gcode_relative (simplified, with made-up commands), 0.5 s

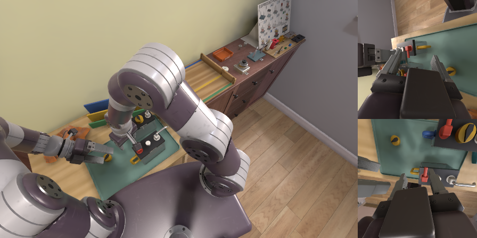R 343 90 1127, 12 14 -98, 55 -83 -6, 59. L 308 184 1130, -23 -69 -69, 3 70 -71, 79. Base. Camera 6 -22 1754, 49 -19 -85, -36 -93 0

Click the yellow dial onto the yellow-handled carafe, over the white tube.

T1 G91 G1 X24.8 Y81.2 Z-70.6 A-4.7 B4.1 C-8.8 S59.0
T2 G91 G1 X-12.1 Y30.5 Z1.8 A5.9 B9.3 C18.5 S94.0
